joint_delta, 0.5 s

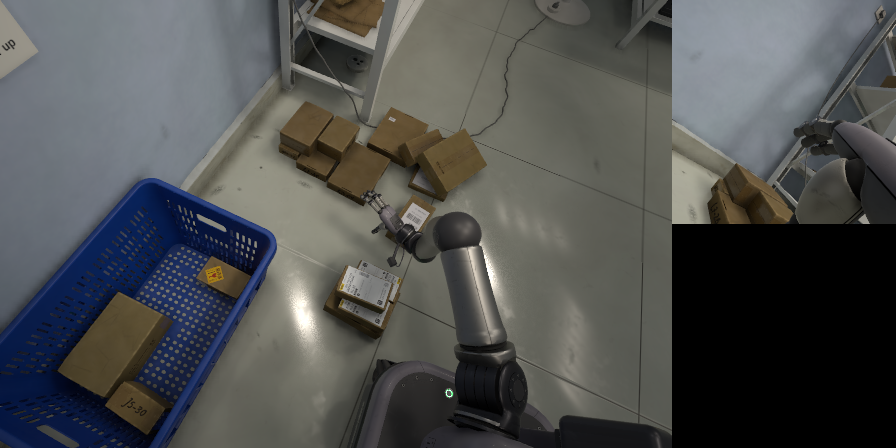R joints 123 54 -38 100 -38 86 22, 391 -549 192, 75 -23 -62, 53 -37 77, 81, tips 13 -25 95, 18 103 95, 3 104 96, -11 104 94. Torso joints 70. Base. Camera 387 -18 1104, 8 -45 -89, -93 -35 10

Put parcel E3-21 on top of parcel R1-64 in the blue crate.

R392525390327325395683500t499500500i500500500m500500500r500500500 B500500500
